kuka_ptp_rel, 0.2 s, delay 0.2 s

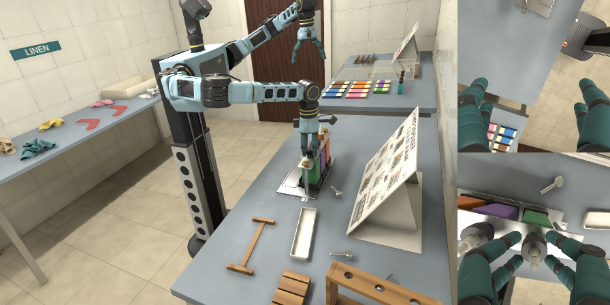R joints 92 24 -104 73 -85 78 -55, 555 -124 163, 0 0 -100, 23 -97 0, 30, tips 18 -23 131, 19 23 131, -19 23 131, -19 -23 131. L joints 121 61 -97 102 -71 107 -116, 438 288 401, 0 0 -100, -93 -36 0, 112, tips 19 66 131, 19 -67 131, -19 -66 131, -19 66 131. Torso joints 759. Base. Camera 837 -1043 686, -51 73 -46, 86 49 -17

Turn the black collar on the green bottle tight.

R: PTP_REL {A1 -0.21, A2 0.01, A3 0.38, A4 -0.05, A5 -0.25, A6 0.24, A7 -7.23}
R: GRIP(15.1)
R: SET_thumb({thumb_x 0.0, thumb_y 3.3, thumb_z 0.0})
R: SET_index({index_x 0.0, index_y -3.7, index_z 0.0})
R: SET_middle({middle_x 0.0, middle_y -2.9, middle_z 0.0})
R: SET_ring({ring_x 0.0, ring_y 3.7, ring_z 0.0})
L: GRIP(111.4)
